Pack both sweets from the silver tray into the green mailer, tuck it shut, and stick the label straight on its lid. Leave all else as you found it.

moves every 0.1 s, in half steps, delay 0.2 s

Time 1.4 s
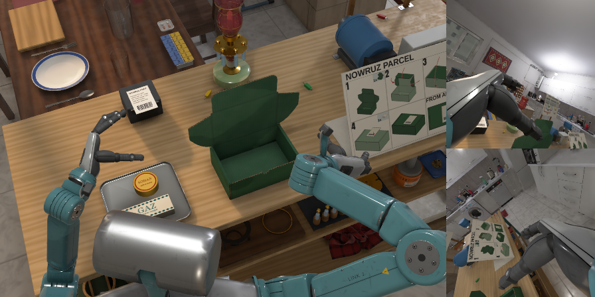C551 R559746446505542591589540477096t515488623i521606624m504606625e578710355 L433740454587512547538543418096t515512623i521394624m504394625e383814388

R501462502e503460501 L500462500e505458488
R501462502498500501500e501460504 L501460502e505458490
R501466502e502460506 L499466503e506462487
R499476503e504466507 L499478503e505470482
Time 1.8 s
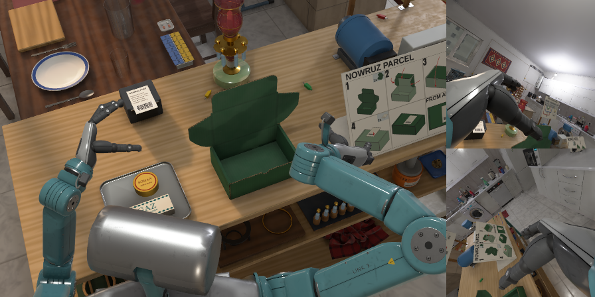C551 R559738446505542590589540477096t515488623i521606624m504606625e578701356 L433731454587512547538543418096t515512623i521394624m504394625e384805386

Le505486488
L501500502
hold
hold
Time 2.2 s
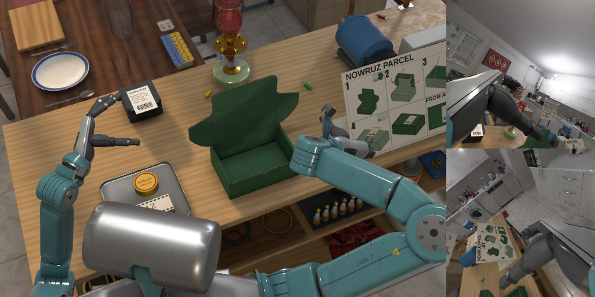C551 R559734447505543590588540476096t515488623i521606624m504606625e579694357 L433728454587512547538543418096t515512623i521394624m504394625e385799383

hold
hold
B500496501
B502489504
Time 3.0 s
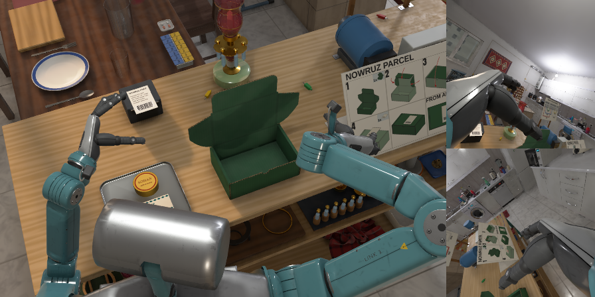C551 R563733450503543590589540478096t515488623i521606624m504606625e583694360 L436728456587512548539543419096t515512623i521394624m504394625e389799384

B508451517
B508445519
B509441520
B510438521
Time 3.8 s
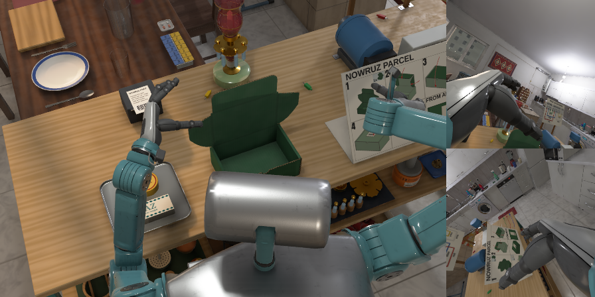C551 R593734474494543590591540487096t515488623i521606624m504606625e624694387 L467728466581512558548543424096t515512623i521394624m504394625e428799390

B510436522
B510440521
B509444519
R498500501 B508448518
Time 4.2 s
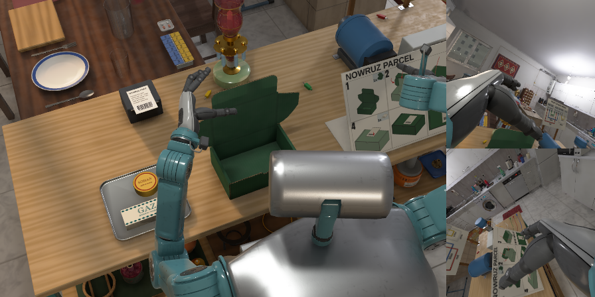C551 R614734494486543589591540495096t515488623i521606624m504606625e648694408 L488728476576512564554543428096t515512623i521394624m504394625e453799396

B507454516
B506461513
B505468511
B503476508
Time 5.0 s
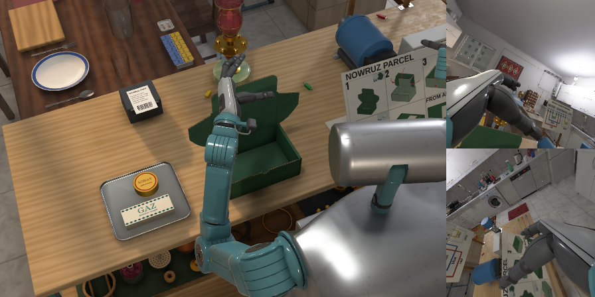C551 R632734515479543588591540502096t515488623i521606624m504606625e675694433 L508728488571512569559543432096t515512623i521394624m504394625e481799406

hold
hold
hold
hold
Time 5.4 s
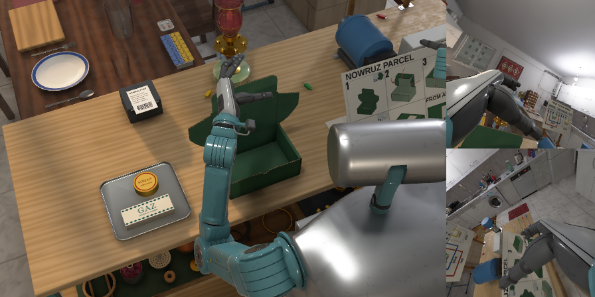C551 R631734515479543588592540502096t515488623i521606624m504606625e675694434 L508728487571512569559543432096t515512623i521394624m504394625e481799405

hold
R500502500501500502500
R496508501498500507500
R491518499495500516500e507510502
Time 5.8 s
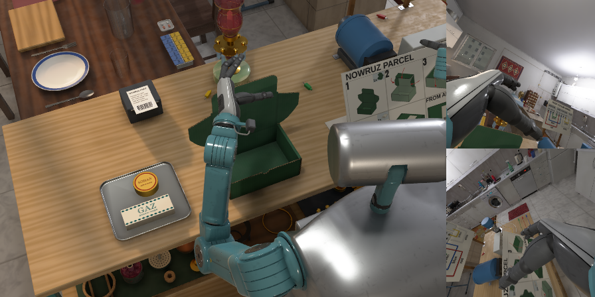C551 R631734515479543588591540502096t515488623i521606624m504606625e675694434 L508728487571512569559543432096t515512623i521394624m504394625e482799405

R484530497493500530500e512514498
R476540497490500541500e517522501
R465548494485500553500e522532503
R453550492482502562500e525536505
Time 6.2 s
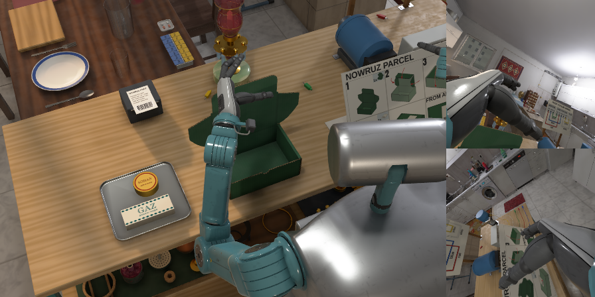C551 R629737514474543587586552500096t515488623i521606624m504606625e677696434 L508728487571512569559543432096t515512623i521394624m504394625e482799406

R441548487479504574500e527544506
R429542483475506586500e528554508
R418532480469510594500e529560512
R407516479463512602500e524566515
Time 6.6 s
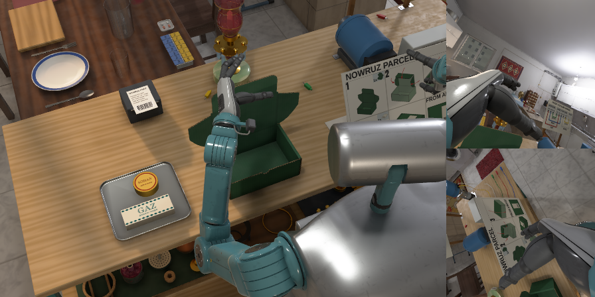C551 R616749512454535582546588488096t515488623i521606624m504606625e682704435 L508728487571512569559543432096t515512623i521394624m504394625e482799406

R401496479457516610500e521572519
R402474483449518615500e518578524
R410454489441520618500e511580528
R421440496433520620500e505582530
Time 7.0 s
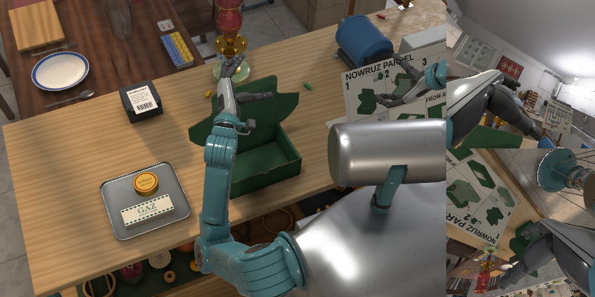C551 R596750507443517580470586460096t515488623i521606624m504606625e687717438 L508728487571512569559543432096t515512623i521394624m504394625e482799406

R433430509426520622500e498584534
R450428522419520620500
R467436536413518616500
R477450547409516611500
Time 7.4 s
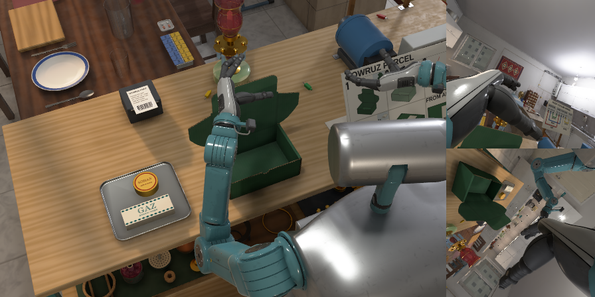C551 R580736507445509583417502444096t515488623i521606624m504606625e688734445 L508727487571512569559543432096t515512623i521394624m504394625e482799406

R484470555406514606500e460574551
R486494561403512598500e456570548
R483518560403512590500e450564547
R477544552403512579500e446552547
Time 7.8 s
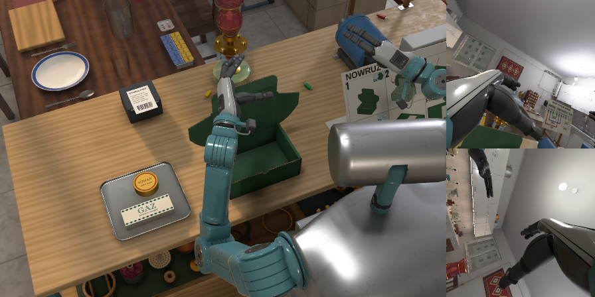C551 R576728518442522579449415487096t515488623i521606624m504606625e682751454 L508728487571512569559543432096t515512623i521394624m504394625e482799406

R467564540406512568500e443546544
R459576528411512556500e439542540
R452584513416512546500e439532538
R449586497423512535500e442524535
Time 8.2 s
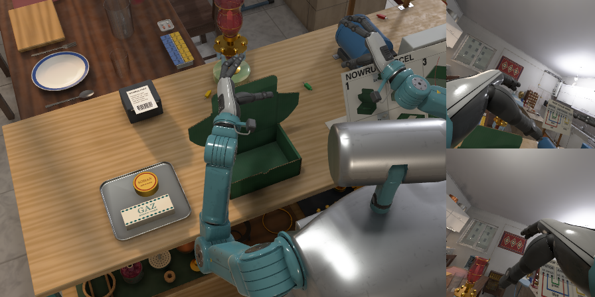C551 R569739527431538561502416555096t515488623i521606624m504606625e671762464 L508727487571512570559543432096t515512623i521394624m504394625e482799406

R451582484431512526500e445518532
R454578475437510518500e448514527
R459570471444510509500e453510523
R467558469455510504500e458504520
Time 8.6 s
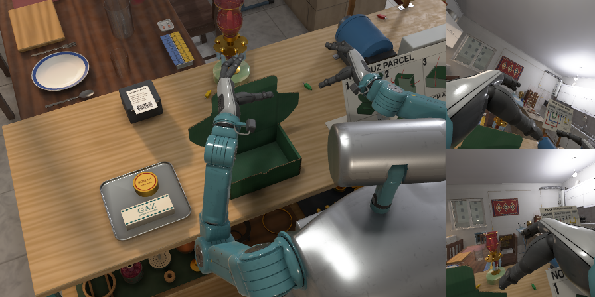C551 R560756526425548545523456587096t515488623i521606624m504606625e658768471 L508728487571512569559543432096t515512623i521394624m504394625e482799406

R473548469465508501500e465504515
R481538473473506500500e472502511
R487528479479504498500e480500509
R491516486487502498500e485500507
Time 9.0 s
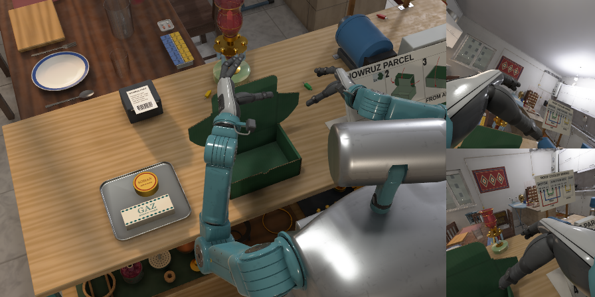C551 R552770518425559530532492595096t515488623i521606624m504606625e649770476 L508728487571512569559543432096t515512623i521394624m504394625e482799405

hold
hold
R499504503 L497502499
R495522510t500506501i500494501m500494500 L483518493495500504500t500494501i500506501m500506500e469500476
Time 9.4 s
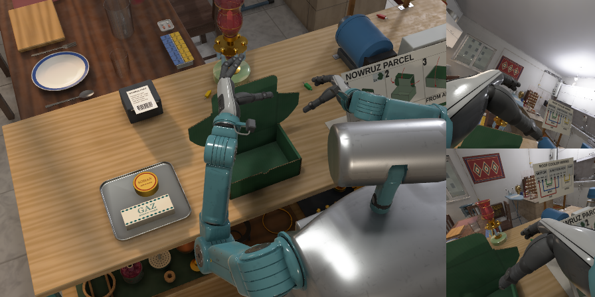C551 R550774516426562526533500594096t515488623i521606624m504606625e646770477 L508728487571512569559543432096t515512623i521394624m504394625e482799406

R491540518t500511501i500489501m500488500 L464538486489502506500t500489501i500511501m500512500e448500456
R490546520t500511501i500488501m500488500 L446556482485502507500t500492501i500507501m500512500
R493540517t500512500i500488500m500488500 L434568479484502509500t500495500i500504500m500505500
R497524511t500512500i500489500m500488500 L431572476483504512500t500496500i500502500
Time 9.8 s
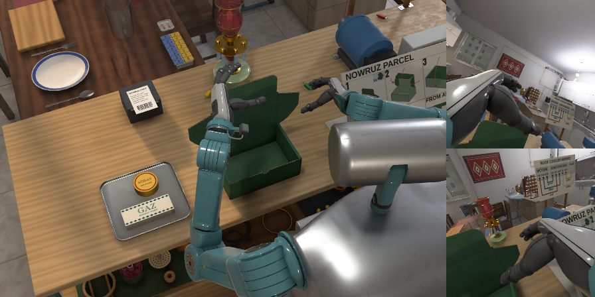C551 R549778518426562526533500594090t515494624i521599626m504600625e646772476 L504732486571516569558542430090t515506624i521401626m504400625e476799401

Rt500512500i500490500m500488500 L431574476481504512500t500483501i500511501m500504500
Rt500512500i500489500m500488500 L431572476481502512500t500498500i500502500m500502500
Rt500501500i500498500m500497500 L431572476480502511500t500489500i500506500m500505500
Rt500509499i500494499m500497499 L431572476480504511500t500506499i500497499m500499500
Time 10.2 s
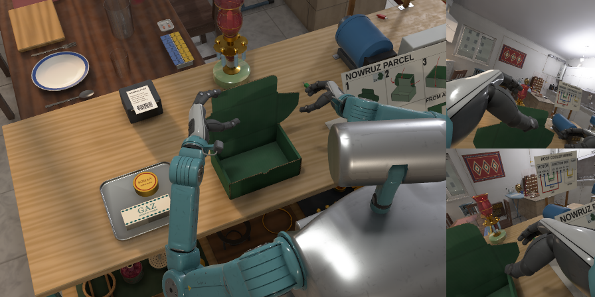C551 R548784520426562526533500594060t515509624i521584626m504584625e645774475 L489748480570531564553537424074t515496625i521408626m504406625e464799384

Rt500500499i500497500m500498500 L432574478481504512500m500499500
Rt500504500i500495500m500495500 L430574478481502512500
Rt500506500i500496500m500498500 L431574476481502512500e485488461
Rt502523496i500486497m500493498 L431574476480502511500
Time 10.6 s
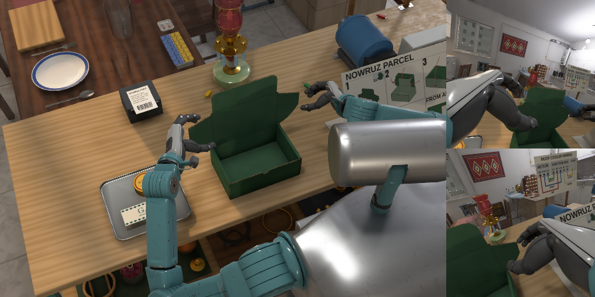C551 R548784520426561526533500594045t515516624i521576625m504578625e645774475 L472766474568547556548529417073t515497624i521409625m504408625e457795370

Rt500500501i500499500m500499500 L432574478480502511500t500501500
Rt499494501i500504501 L432574478481502512500
L432572478483502512500
Rt500496500 L432574478481502512500
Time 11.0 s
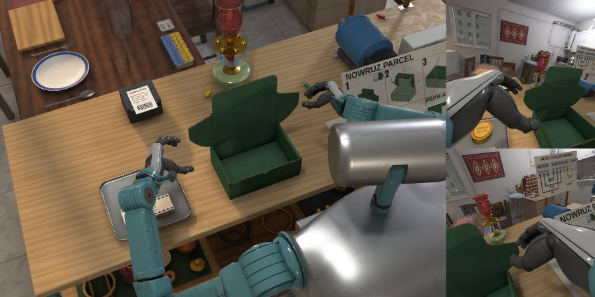C551 R548784520426561526533500594030t516526624i521569625m504573625e645774475 L457783469565560547545520413075t515498624i521408625m504408625e454793363

L432574478481502512500
L432574478481502512500
L432574478480502511500
L432574478480504511500
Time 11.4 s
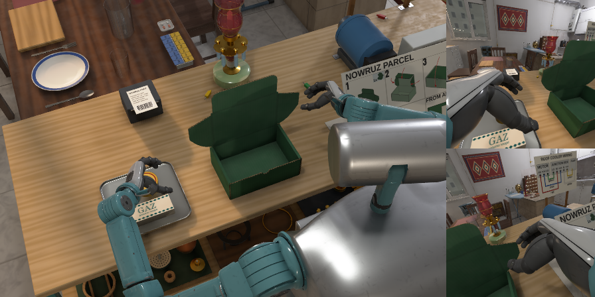C551 R548784520426561526533500594040t515519624i521574626m504574625e645774475 L442800463560571537542512410076t515499624i521408625m504408625e451790360

L434570479481502512500
L448556483485502511500
L464540486490502507500
L481522493495500504500
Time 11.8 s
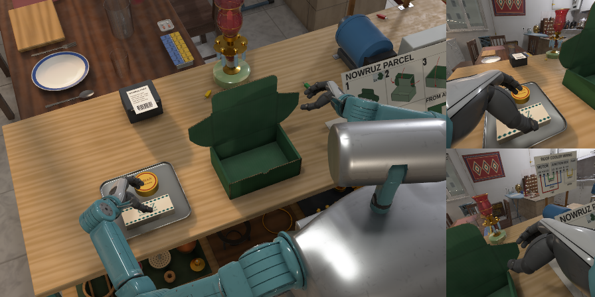C551 R548784520426562526533500594040t515519624i521574626m504574625e645774475 L429814459556579527539503408076t515499624i521408625m504408625e449787363

hold
hold
hold
L506516504t500499500i500501500m500501500
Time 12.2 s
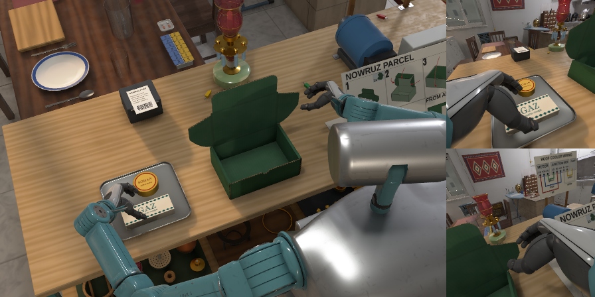C551 R548784520426561526533500594040t515519624i521574626m504574625e645774475 L424820457553582522538500408076t515499624i521408625m504408625e449786365

L511532509
L516544512
L517548513
L514544510
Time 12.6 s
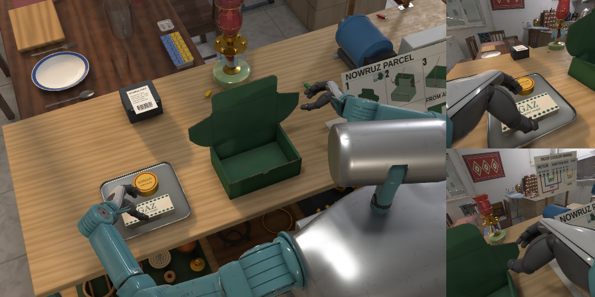C551 R548784520426562526533500594040t515519624i521574626m504574625e645774475 L426824458553582522539500408074t515498624i521409625m504409625e450788366

L511536509t500497500i500503500m500503500
L508530504t500495500m500501500
L503522501t500489501i500507501m500503500
L500512500t500499500i500501500m500501500
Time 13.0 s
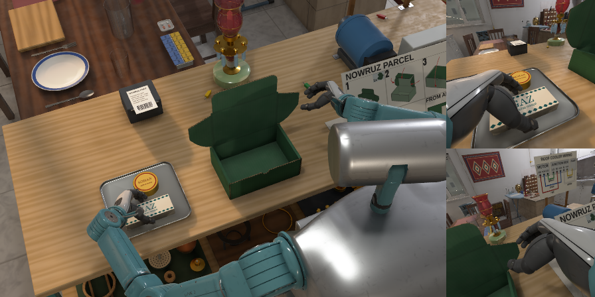C551 R548784520426562526533500594040t515519624i521574626m504574625e645774475 L428832460553582522538500408073t515497624i521410625m504409625e453791369

L500504500i500499500m500501500
hold
Lt500498500i500502500m500503500
Lt500491500i500509500m500508500
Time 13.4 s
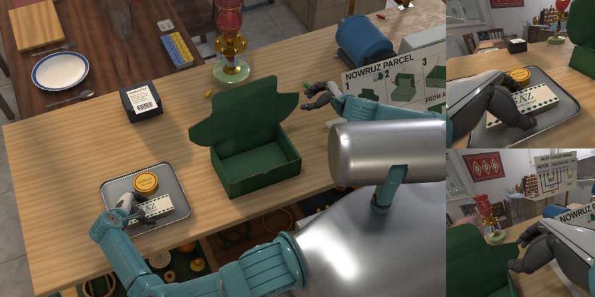C551 R548784520426561526533500594040t515519624i521574626m504574625e645774475 L429836460553582522539500408067t515494624i521412626m504411625e453792369

Lt500488500i500511500m500512500
Lt500499500i500499500m500499500
Lt500495500i500501500m500498500
Lt501486499i500506499m500501499
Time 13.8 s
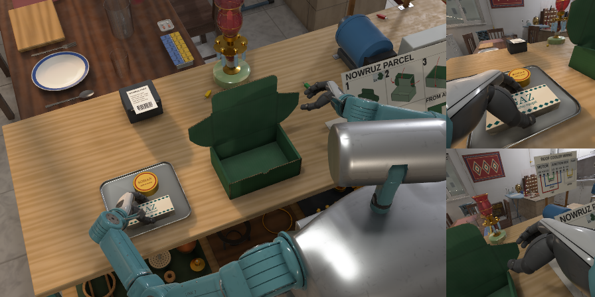C551 R548784520426561526533500594040t515519624i521574626m504574625e645774475 L429836460553582522539500408055t515488624i521418626m504418626e454792369

Lt501482498i500510499m500505499
hold
Lt501481497i499515499m500509499
Li499515498
Lt501481497
L500496500
L500478500
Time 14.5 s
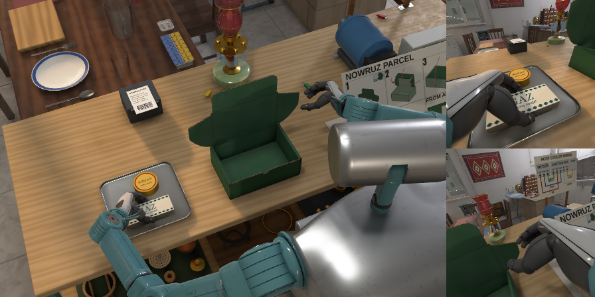C551 R548784520426561526533500594040t515519624i521574626m504574625e645774475 L429835460553582522539500408053t515486624i521418626m504418625e453792369

L503458501
L517444507
L531438513
L548432520
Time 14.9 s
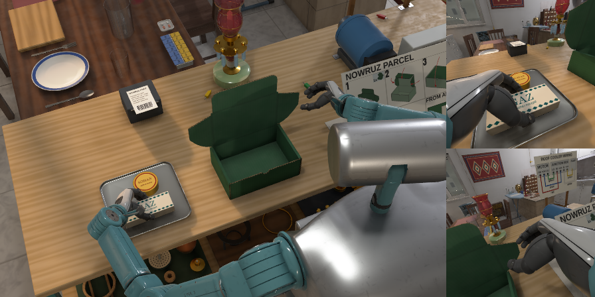C551 R548784520426562526533500594040t515519624i521574626m504574625e645774475 L429831460553582522539500408053t515486625i521419625m504418625e452791368

L559430527
L569434531
L574442533
L579454538
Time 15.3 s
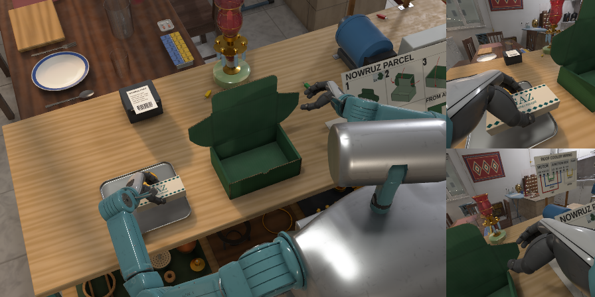C551 R548784520426561526533500594040t515519624i521574626m504574625e645774475 L439817465553582522539500408053t515486625i521419625m504418625e451789366

L584466540
R500500500498500501500 L587478543
L590488545
L589496543
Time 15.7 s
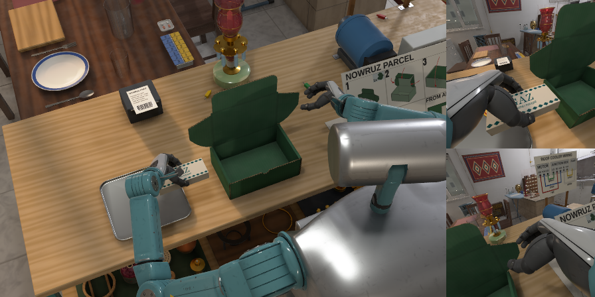C551 R548784520426562526533500594040t515519624i521574626m504574625e645774475 L458806474553582522539500408053t515486625i521419625m504418625e452790371

L589500543
L590500545
L590502545500502500500
L590500545
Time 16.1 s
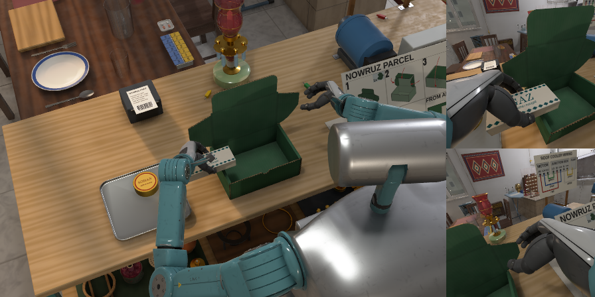C551 R548784520426562526533500594040t515519624i521574626m504574625e645774475 L478806483553582522539500408053t515486625i521419625m504418625e458794381

L590500545
L589502543
L584500540
L567500533
